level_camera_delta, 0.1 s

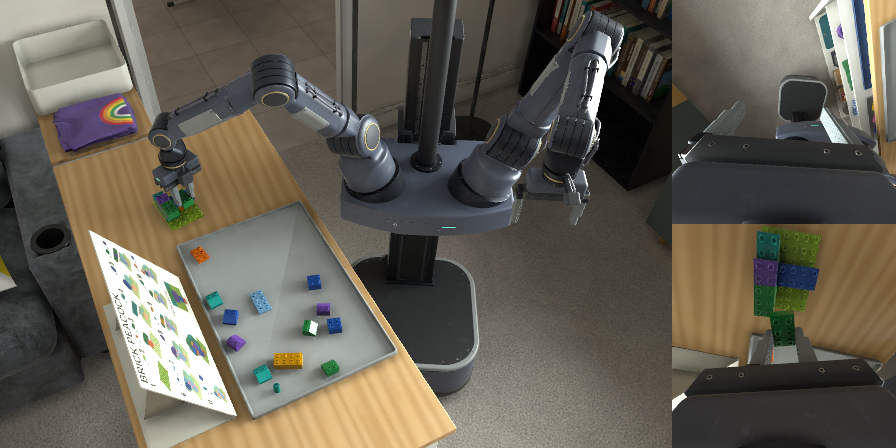R -410 1237 1195, 0 100 0, 69 0 72, 30. L 425 1038 936, 0 100 0, -100 0 7, 110. Base. Camera 1348, -1 75 66, 100 1 0

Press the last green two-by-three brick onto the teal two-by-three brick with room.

R457503534500513500470 L500500500 B500500500
